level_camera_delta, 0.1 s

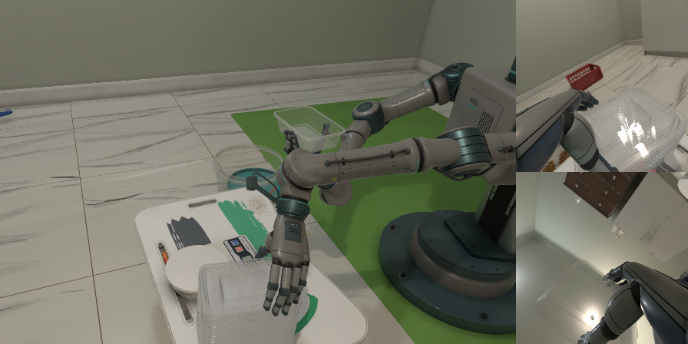R 147 446 928, -3 -100 6, -89 0 -45, 93, tips 15 -10 122, 21 101 120, 4 100 123, -12 102 121, -29 103 97. L 46 592 563, -32 94 -8, -14 4 99, 93, tips 15 22 116, 21 -113 113, 4 -117 117, -12 -118 112, -28 -104 96. Camera 1002, 3 52 85, 100 -6 0

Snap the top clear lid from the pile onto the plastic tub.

R500500500500500500487t499520503i500495502m501494500r500497501 L500487500500500500500t499500500i500499500m500504502r500501500l500500500
